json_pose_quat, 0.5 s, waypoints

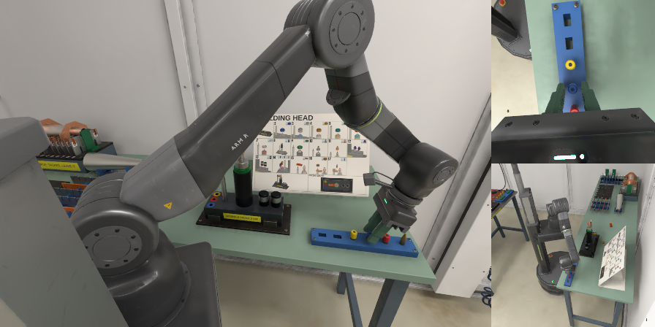R 118 -550 42, 14 30 -94, 91 -42 0, 28. Base. Camera -247 -154 504, 87 -16 -46, -22 -97 -6
{"arm": {"position": [0.118, -0.550, 0.042], "rotation": [0.091, -0.831, -0.530, -0.142], "gripper": 0.028}, "base": [0.000, 0.000, 0.000]}

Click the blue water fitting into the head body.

{"arm": {"position": [0.118, -0.550, 0.038], "gripper": 0.000}}
